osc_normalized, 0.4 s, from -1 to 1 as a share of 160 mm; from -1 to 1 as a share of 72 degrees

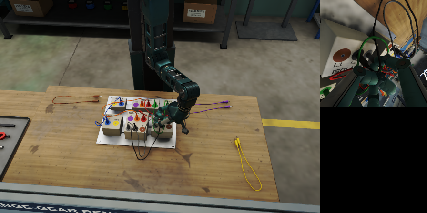R 297 -38 936, -14 -74 -66, -14 -65 75, 17, tips 0 30 103, 9 5 149, -8 5 149. Base. Camera 962 -138 1866, -63 11 -77, 17 99 0

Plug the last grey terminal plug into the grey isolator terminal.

[0.001, 0.001, 0.054, 0.000, 0.000, 0.000, 0.99, 0.000, 0.000, 0.000, 0.000, 0.000, 0.000, 0.000, 0.000, 0.000, 0.000, 0.000, 0.000]
